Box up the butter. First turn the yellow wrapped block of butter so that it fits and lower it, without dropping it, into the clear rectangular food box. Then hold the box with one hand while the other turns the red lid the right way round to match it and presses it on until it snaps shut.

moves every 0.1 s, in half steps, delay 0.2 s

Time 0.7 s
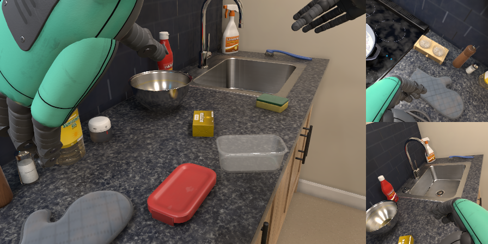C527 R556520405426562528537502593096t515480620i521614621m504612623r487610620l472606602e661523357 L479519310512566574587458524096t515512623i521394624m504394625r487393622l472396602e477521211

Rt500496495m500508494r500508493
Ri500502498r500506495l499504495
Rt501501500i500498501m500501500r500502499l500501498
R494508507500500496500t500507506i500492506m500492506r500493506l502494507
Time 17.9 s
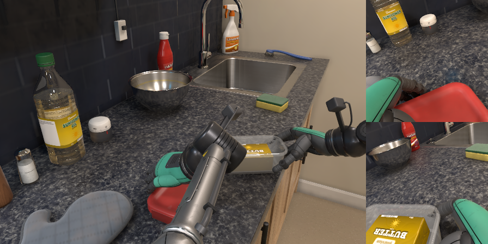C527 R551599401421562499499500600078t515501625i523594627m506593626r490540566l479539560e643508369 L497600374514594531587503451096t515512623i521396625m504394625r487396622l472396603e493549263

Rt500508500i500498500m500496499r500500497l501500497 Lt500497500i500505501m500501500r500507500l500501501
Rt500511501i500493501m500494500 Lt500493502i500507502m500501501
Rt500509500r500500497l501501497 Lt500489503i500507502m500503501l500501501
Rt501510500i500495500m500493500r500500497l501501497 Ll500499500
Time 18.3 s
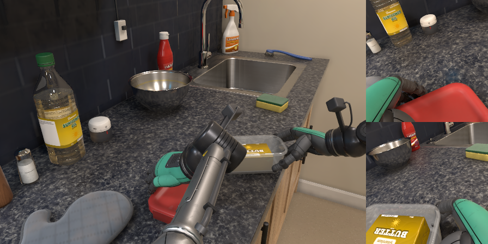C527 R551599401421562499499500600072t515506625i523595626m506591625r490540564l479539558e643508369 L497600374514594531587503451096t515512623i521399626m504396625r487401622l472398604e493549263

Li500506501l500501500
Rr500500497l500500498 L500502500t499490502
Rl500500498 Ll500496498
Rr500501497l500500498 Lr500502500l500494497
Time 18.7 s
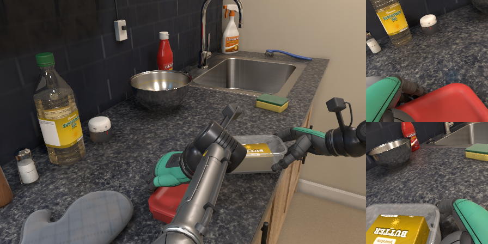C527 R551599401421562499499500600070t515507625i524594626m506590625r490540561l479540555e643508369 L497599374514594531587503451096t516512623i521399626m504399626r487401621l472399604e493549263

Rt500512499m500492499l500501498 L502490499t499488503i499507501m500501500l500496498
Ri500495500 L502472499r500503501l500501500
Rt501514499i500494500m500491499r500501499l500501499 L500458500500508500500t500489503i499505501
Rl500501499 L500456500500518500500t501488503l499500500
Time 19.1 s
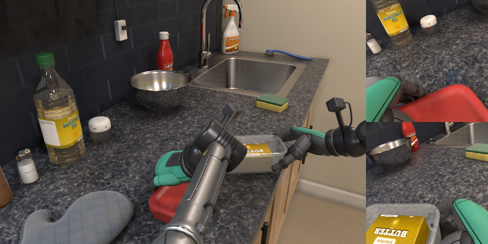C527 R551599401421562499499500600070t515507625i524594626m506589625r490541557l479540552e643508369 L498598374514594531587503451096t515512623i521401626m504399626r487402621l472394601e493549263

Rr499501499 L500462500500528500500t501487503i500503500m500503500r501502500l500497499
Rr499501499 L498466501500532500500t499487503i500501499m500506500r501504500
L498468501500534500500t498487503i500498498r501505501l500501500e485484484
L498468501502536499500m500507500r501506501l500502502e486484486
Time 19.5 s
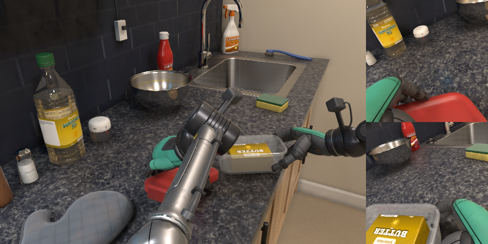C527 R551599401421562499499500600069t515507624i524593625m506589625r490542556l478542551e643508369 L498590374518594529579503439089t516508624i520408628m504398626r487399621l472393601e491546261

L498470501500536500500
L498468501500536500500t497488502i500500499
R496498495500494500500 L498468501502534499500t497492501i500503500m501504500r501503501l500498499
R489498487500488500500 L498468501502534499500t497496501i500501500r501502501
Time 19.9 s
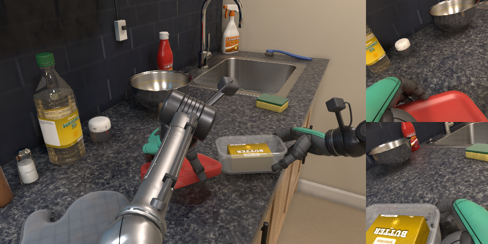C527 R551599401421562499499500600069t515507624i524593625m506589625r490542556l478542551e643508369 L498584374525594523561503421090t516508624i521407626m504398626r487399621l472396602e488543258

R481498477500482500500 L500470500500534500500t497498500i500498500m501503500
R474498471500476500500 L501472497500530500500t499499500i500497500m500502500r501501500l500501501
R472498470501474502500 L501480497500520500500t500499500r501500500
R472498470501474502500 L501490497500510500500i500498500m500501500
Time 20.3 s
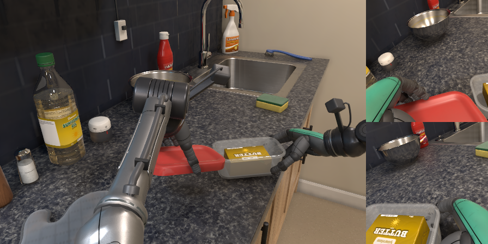C527 R548599398422562492490500599069t515507624i524593625m506589625r490542556l478542551e643508369 L497578374530594517541503409092t514509624i521407626m504398625r487399622l472394601e488542258

R475498473500476500500 Lt501499501
R478496476500480500500 Lt501500500r499500500l500499500
R485496484500486500500
R495498491 Lt500497501
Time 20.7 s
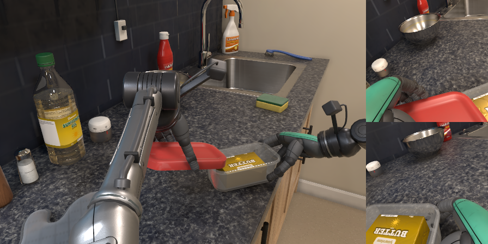C527 R543600392425562478472500596069t515507624i524593625m506589625r490542556l478542551e643510370 L498576374531594514534503406094t515511623i521404626m504398625r488398622l472395602e489542259

L500498500t500492502i500503500m500503500r500501500l500501501
Lt500494502i500502500
Li500502500m500504500
Lt499498501l500499499
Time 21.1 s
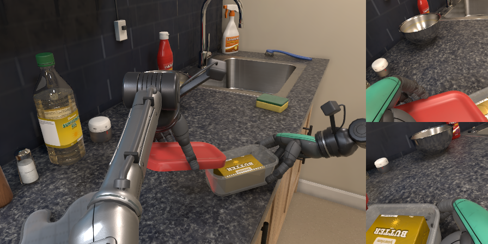C527 R541599390426562475468500595069t515507624i524593625m506589625r490542556l478542551e643511370 L498576374531594515534503406092t516509624i521406626m504398625r487398622l472396603e489542259

Lt499498501i500499500m500503501
R502496499 Lt499498501l500498499
Lm500502500l499497498
Ri499494501m501492500r500501500 Lt500498501
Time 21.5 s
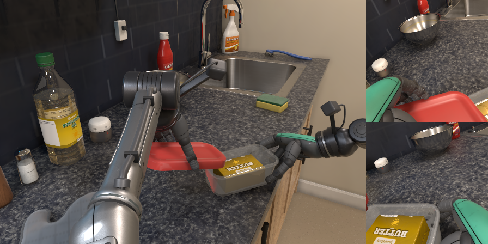C527 R541599390426562475468500595069t515507624i524593625m506589625r490542556l478542551e643511370 L498576374531594515534503406093t515510624i521406626m504398625r487399622l472396602e489542259

Lt500494502i500502500m500504500l500502501
Lt500492502i500503500r500501500l500502501
L503500501t500494501i500502500l500502501
L514500503501500497500t499497501i500499500m500503500l499501501
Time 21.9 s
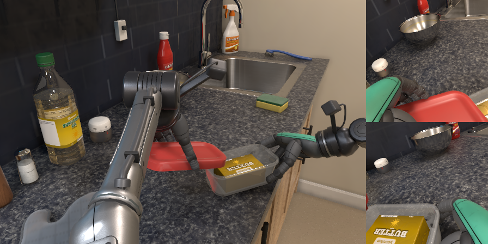C527 R541599390426562475468500595069t515507624i523593626m506589625r490543556l478542551e643511370 L498576374531594515534503406092t516509624i521406626m504399625r487399622l473397603e489542259

L526502507505500496500t499498501
L541502512506502493500t499498501
L551504517508502493500t499498501i500499500l500499500e507506508
L561504520510502492500l500499499e506496511
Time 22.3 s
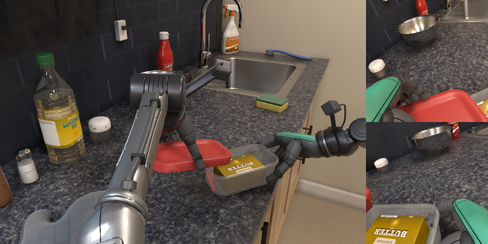C527 R541599390426562475468500595069t515507624i523593626m506589625r490543556l478542551e643511370 L501577375533593516534505406093t516510624i521406626m503399625r487399622l472399604e489542259

L566504522512502491500m501502501l500501500e506488511
L569504523512502491500t500498501i500499500e508480514
L564504523510500492500m501501500l499501501e510486515
L556508517508500493500l499501501e512500515
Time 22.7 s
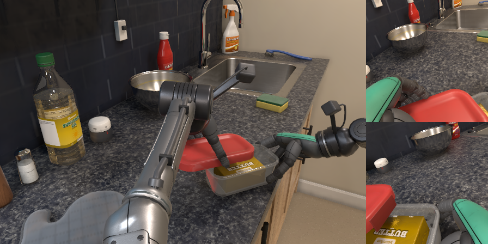C527 R541599390426562475468500595069t515507624i523593626m506589625r490543556l478542551e643511370 L514577380538590522533509406093t515510624i521405626m504399626r487399622l473401605e491542261

L549508516508502493500t499495501i500501500m500503500l499500500e511510513
L539508513506502493500t499492502i500503500m500504500r500501500
L529508508505500496500t499487503i500506500m500505500r500502500l500501501
L517502504503500497500t500490502i500504500m500504500l500501501
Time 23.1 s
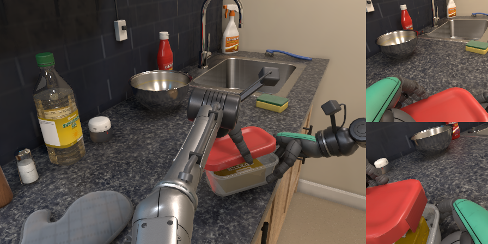C527 R542599390426562475468500595069t515507624i523593626m506589625r490543556l478542551e643511370 L526579384543586527533513406092t515509624i521405626m504399625r487399622l472403606e493541264

R499498498 Lt499495501i500501500
Lt499497500i500499500m500503500l500501500
Lt499498500
Lt499499501i500498500
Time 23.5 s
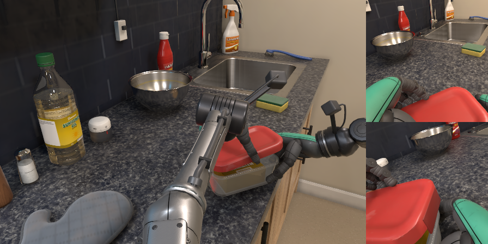C527 R541599390426562475468500595069t515507624i523593626m506589625r490543556l478542551e643511370 L529580385545585528533513407090t516508624i521408626m504399625r487399621l473405607e494542265

Li500498500m500502501
L501500497500500506500t500499501l499498499
L504502499500500517500i500499500m500501500
L507504497498500524500l499498499
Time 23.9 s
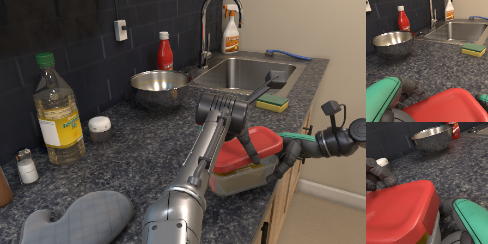C527 R541599390426562475468500595069t515507624i523593626m506589625r490543556l478542551e643511370 L529580385545585528533513407093t515510624i521405626m504399626r487400621l473408608e494542265

L507502497498500524500
L506508498500500522500t500498501i500495500m500499500r500498500l500493497
L505512496504500516500
L507516495i500496500
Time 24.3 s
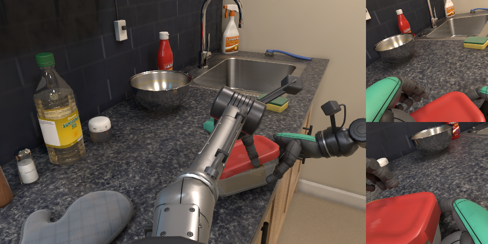C527 R541599390426562475468500595069t515507624i523593626m506589625r490543556l478542551e643511370 L529581384531591528531518406091t515509624i521404626m504401625r487401622l473409608e495539266

L505518496m500499500l499494497
L501514497e502520499
L495510498e500524496
L492504497502500499500i500499500e497520493
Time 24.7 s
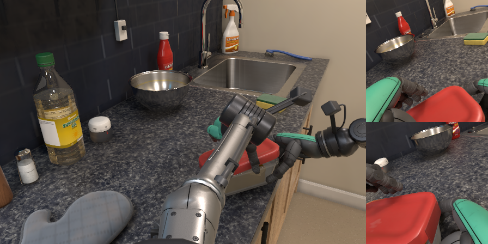C527 R541599390426562475468500595069t515507624i523593626m506589625r490543556l478542551e643511370 L530584384526592529529521407093t515507625i521399626m504399625r487399622l473402606e495540267

L495504498504502494500
L496502501l499498499
L495502508502500495500
L499506509497500497500
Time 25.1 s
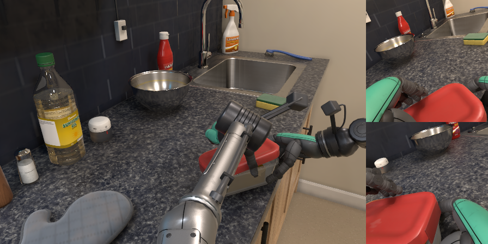C527 R541599390426562475468500595069t515507624i523593626m506589625r490543556l478542551e643511370 L529585384529591530529522407093t515507624i521399626m504399625r487399622l473401605e494544265

L500512504490500495500
L501510502490500495500
hold
L500502500498500501500t499498500
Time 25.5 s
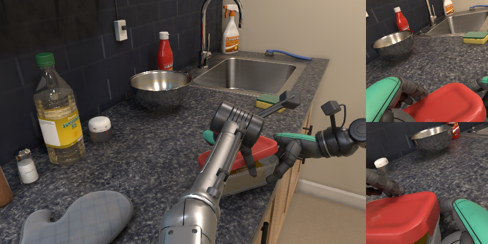C527 R541599390426562475468500595069t515507624i523593626m506589625r490543556l478542551e643511370 L529587385531591527530517406095t516508624i521399626m504398625r487398621l473401605e496544267

Li500498499m500502500
hold
L501500497r501501501
L503498497t499498501i500496499r501502501
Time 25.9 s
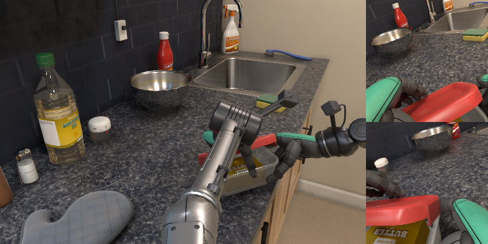C527 R541599390426562475468500595069t515507624i523593626m506589625r490543556l478542551e643511370 L529587385531591525530516406094t515508624i521400626m504398625r487398621l473401605e496544267

L505498496
L507496497t499498501
L507496497i500500499m501502500
L507496495t500498500i500501500r500503500
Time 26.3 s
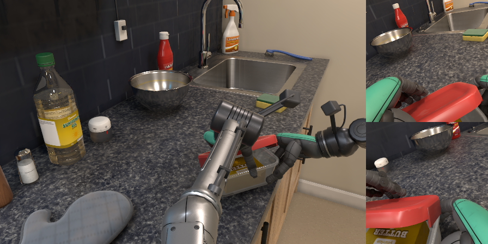C527 R541599390426562475468500595069t515507624i523593626m506589625r490543556l478542551e643511370 L529587385531591525530516406094t515507624i521398625m504398625r488398622l473401605e496544267

L505498496t501499500i500501500m500501500r500502500
L503498497t501501499
L503498497m499499500r499501500
Rt503514500i499494501m500492499 Lt500502500
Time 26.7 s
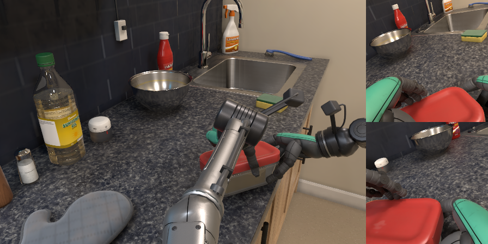C527 R541599390426562475468500595069t515507624i523593626m506589625r490543556l478542551e643511370 L530587384531591526530516406091t515505625i521398625m504400625r488399622l472401605e496544267

Lr499501500
hold
hold
hold
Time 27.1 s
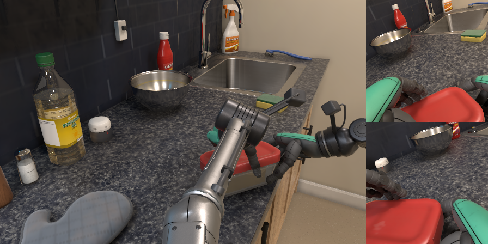C527 R541599390426562475468500595069t515506625i523593626m506589625r490543556l478542551e643511370 L531586384531591525530516406094t515508624i521399625m504399625r487399621l472401605e496544267

L501496497
Lr500500501
L500494496t500501500m500499500r500499500l500498499
L501494497t500506498i500494498m500493499r501493499l500495497
L499494498t500508497i500492497m500491498r500491498l500492495
L499494503498498501500r500493498
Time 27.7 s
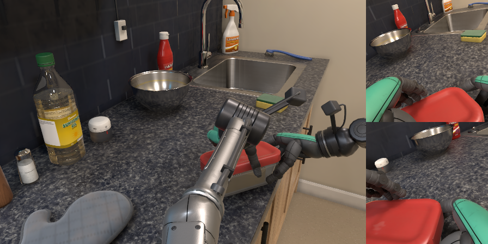C527 R541599390426562475468500595069t515506625i523593626m506589625r490543556l478542551e643511370 L531586383531591525530516406094t515508624i521399625m504399625r487399622l472400605e496544267

L496494506494496500500l499494496
L497496508489496500500l498495497
L494502507487494499500l499496498
L496506506489494498500l499497498
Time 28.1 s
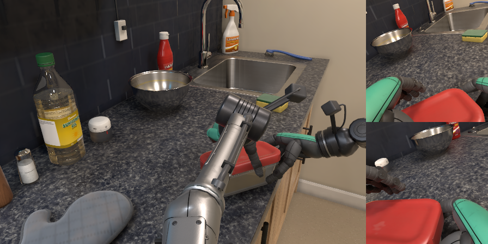C527 R541599390426562475468500595069t515506625i523593626m506589625r490543556l478542551e643511370 L530585384531592524531514406096t515515622i521391622m504390623r487390620l473395602e496543268

L497512503491496499500l500500499
L498518501492496501500l500501500
L499520498
L501514497497498499500
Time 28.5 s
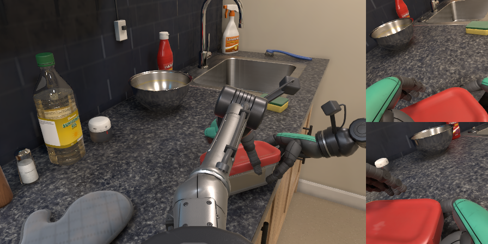C527 R541599390426562475468500595069t515507625i523593626m506589625r490543556l478542551e643511370 L529586385531593517534506406096t515516621i521391622m504390623r487390620l472392600e499542271

hold
L500500500498500501500
hold
hold
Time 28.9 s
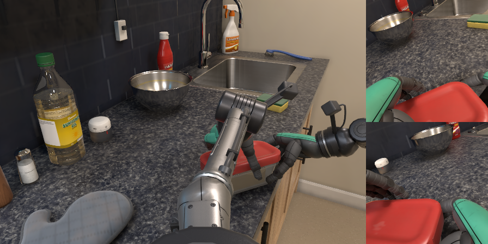C527 R541599390426562475468500595069t515507625i523593626m506589625r490543556l478542551e643511370 L529589384531594515536503407096t515516621i521391622m504390623r487390620l472393600e500543271

L499498498
L500492496
Rt501514499 L502488493
L503488490
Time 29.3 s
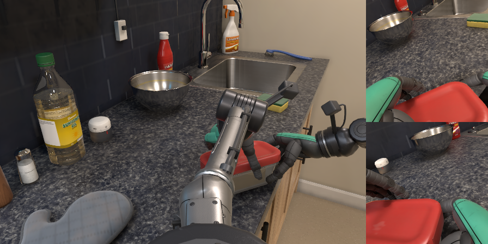C527 R541599390426562475468500595069t515507625i523593626m506589625r490543556l478542551e643511370 L529589385531594515536503407096t515516621i521391622m504390623r487390620l472393600e500543272

L503494490
L502496493
L502498493
L502496495
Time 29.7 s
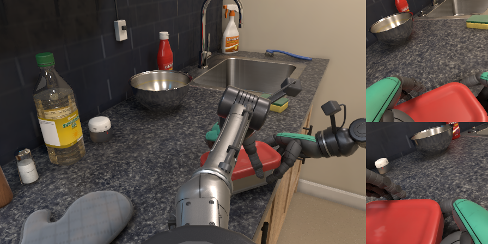C527 R541599390426562475468500595069t515507624i523593626m506589625r490543556l478542551e643511370 L530587383531594515536503407096t515516621i521391622m504390623r487390620l472393600e499542271

L501496497
L500498504
L497504508m501501501
L495510510
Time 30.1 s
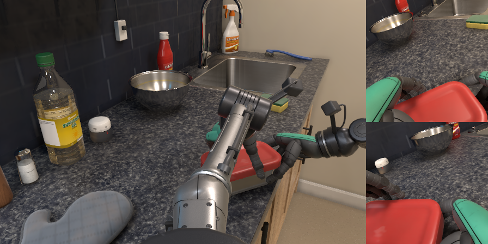C527 R541599390426562475468500595069t514507624i523593626m506589625r490543556l478542551e643511370 L530587382531594515536503407096t515516621i521391622m504389623r487389619l472393600e498542270

L497512508
L500508504
L500502500
hold
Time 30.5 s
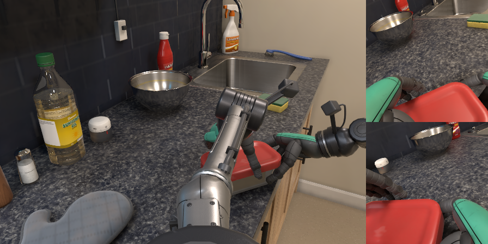C527 R541599390426562475468500595069t514507624i523593626m506589625r490543556l478542551e643511370 L529589384531594515536503407096t515516621i521391622m504390624r487390619l472393600e500543271

hold
Lt500496502i500503502m499504502r500502501l500503502
Lt500491503i500508503m499509501r500507502l500507505
Lt500487503i500512503m500512501r500511502l500508506
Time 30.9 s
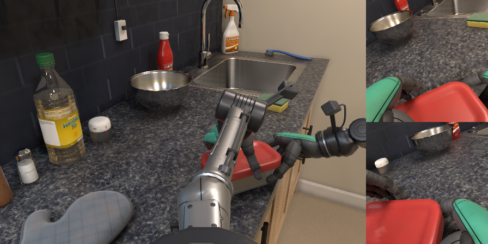C527 R541599390426562475468500595069t515507624i523593626m506589625r490543556l478542551e643511370 L529589384531594515536503407096t515516621i521391622m504390624r487390619l472393600e500543271

Lt500496501i500502500m500501500r500506501l500504502
Lt500486503i500504502m500500501l500498499
Lt500471504i500511503m500504501l500496498
Rt503514500i499494500 Lt501464503i499518504m500508501r500506501l500498499
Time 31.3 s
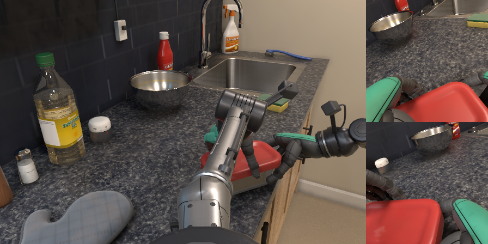C527 R541599390426562475468500595069t514507624i523593626m506588625r490543556l478542551e643511370 L529589384531594515536503407096t515509624i521397624m504398625r487398621l472398603e500543271

Li499519504m500509501l500501501
Lt501463501i499524504m500514500r501508502l500502501
hold
Lt500462501r501507501l500502501
L500502500r501505501l500502501
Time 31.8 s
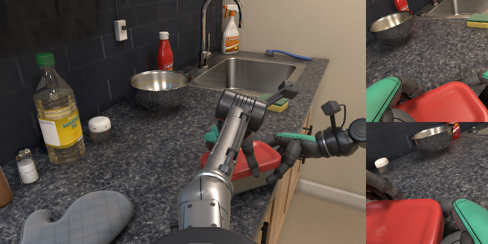C527 R541599390426562475468500595069t514507624i523593626m506589625r490543556l478542551e643511370 L529589384531594515535503407094t515506625i521397625m504398626r487398621l472396603e500543271

L500510500
L500518500
L500526500
L500528500e503506501
L500528500t500460501i499521503m500511500l499503502
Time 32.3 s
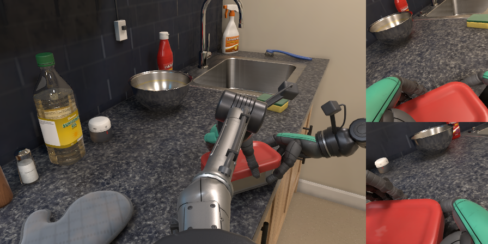C527 R541599390426562475468500595069t514507625i523593626m505589625r490543556l478542551e643511370 L529589384531594515535504407094t516507624i521398625m504399626r488399622l473398603e500543271

L500528500
hold
hold
L500514500l499502501
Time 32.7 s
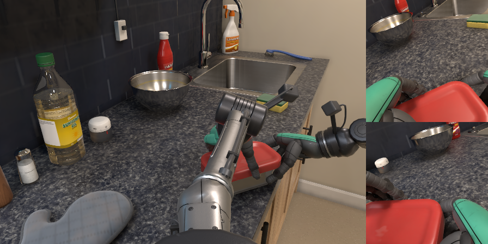C527 R541599390426562475468500595069t514508625i523594626m505589625r490543556l478542551e643511370 L529590384530594516535505406094t517507624i522398625m504399625r488399622l473397603e500543271

L500504500
L501498502
R500498500 L502496499499498498500r500504501l499503502
L502496499
hold
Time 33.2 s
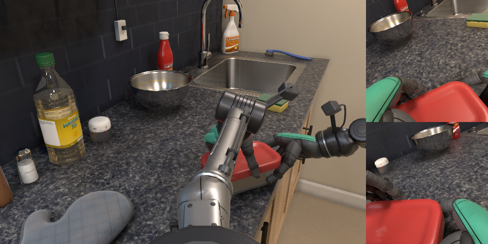C527 R541599390426562475468500595069t514508625i523594626m506589625r490543556l478542551e643511370 L529589384530594515535504406093t517507624i521398625m504399625r488399622l473398604e500542271

Lr500503500l500502501
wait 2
Lt502460502r501505501l500501500
Ll500499499
L502496499
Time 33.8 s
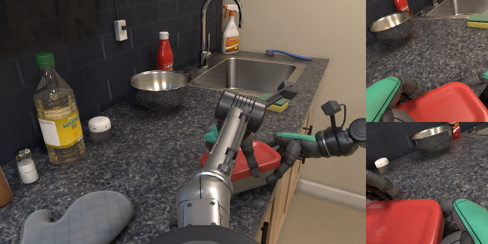C527 R541599390426562475468500595069t515507625i523594626m506589625r490543556l478542551e643511370 L529589384531594515536503407093t516507624i521398625m503399625r487398622l472398603e500542271

Lr501504501l499497498
hold
hold
L499502498t501480503i500510503m500506501r500502500l500500501
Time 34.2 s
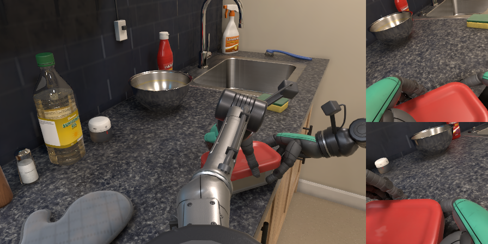C527 R541599390426562475468500595069t515507625i523594626m506589625r490543556l478542551e643511370 L529589384531594515536503407094t516507625i521398625m503398625r487398622l472396602e500542271

L499504498t500501500i500501500m500501500r500501500l501501501
Li499500500m500499500r500499500l501501500
L500502500t500501500i499500500m500499500r500498500l500499499
Lt501500500i500498500m500498500r500497500l500497498
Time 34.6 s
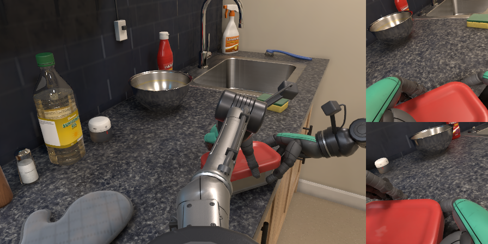C527 R541599390426562475468500595069t515507625i523594626m506589625r490543556l478542551e643511370 L529589384531594515536503407096t516508624i521396625m503397626r487397622l472395601e500543271

Lt501500500i500498499m500497500r500497500l500496498
Lt500503499i500495498m500495499r500496499l500496497
L502498499t500504498
L501478497t499504498i500495497
